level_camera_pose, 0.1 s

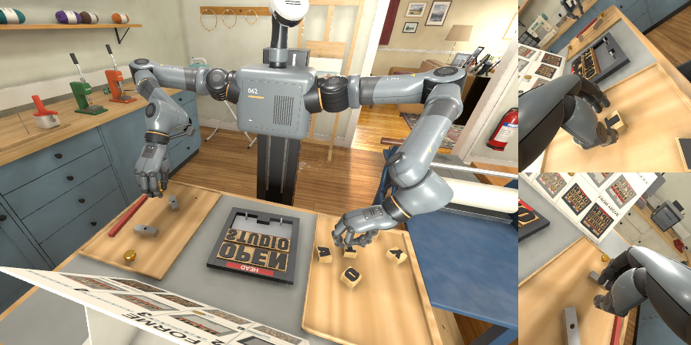R -285 426 548, 0 100 0, -21 0 -98, 18, tips 17 30 123, 25 64 125, 6 64 125, -13 40 67. L 259 486 415, 0 100 0, 100 0 -9, 40, tips 17 -18 124, 26 -75 125, 6 -75 125, -13 -40 67. Base. Camera 538, 1 55 84, 100 -2 0
R429607387500600500479500402018t500500500i500500500m500500500r500500500 L565622354500600500600500491040t500500500i500500500m500500500r500500500 B500500500

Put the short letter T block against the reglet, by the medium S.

Rm500500499 Lr500500499
